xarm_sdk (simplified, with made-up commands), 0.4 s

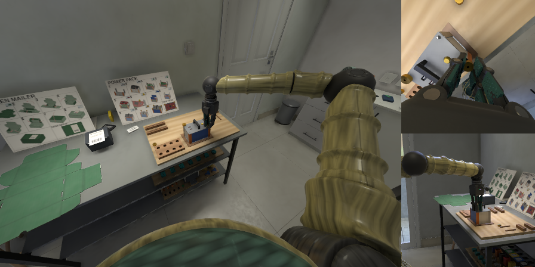R 722 -250 126, 0 0 -100, -75 -66 0, 19. Camera 130 -24 618, 71 -21 -67, -28 -96 0
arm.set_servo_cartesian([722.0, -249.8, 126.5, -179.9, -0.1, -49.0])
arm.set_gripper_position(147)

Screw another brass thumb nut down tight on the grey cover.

arm.set_servo_cartesian([722.5, -249.4, 126.2, -179.9, 0.0, -49.0])
arm.set_gripper_position(241)
